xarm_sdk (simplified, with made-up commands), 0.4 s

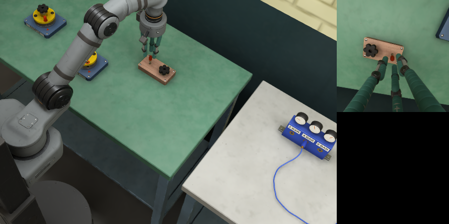R 658 -68 95, 0 0 -100, -84 54 0, 28. Base. Camera -292 -707 1401, 49 26 -83, 59 -80 9
arm.set_servo_cartesian([657.9, -68.2, 94.7, 179.9, -0.2, -122.8])
arm.set_gripper_position(184)
base.move(0.0, 0.0, 0.0)

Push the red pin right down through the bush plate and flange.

arm.set_servo_cartesian([660.3, -68.7, 90.8, 180.0, 0.0, -122.9])
base.move(0.0, 0.1, 0.0)
